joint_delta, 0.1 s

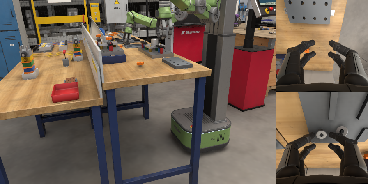R joints 36 13 42 54 149 119 15, 549 -490 907, 26 1 -97, 0 100 1, 37, tips 18 -26 147, 18 26 147, -18 26 146, -18 -26 147. L joints 26 16 83 17 69 -158 -47, 529 415 1069, 0 0 -100, -1 100 0, 36, tips 19 26 147, 18 -26 147, -18 -26 147, -18 26 147. Torso joints 730. Base. Camera 993 1557 1225, -24 -90 -37, -96 27 -4

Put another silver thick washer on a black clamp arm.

R500499500501500499500494t500504500i500496500m500497500r500503500 L500500500500500500500501t500500500i500500500m500500500r500500500
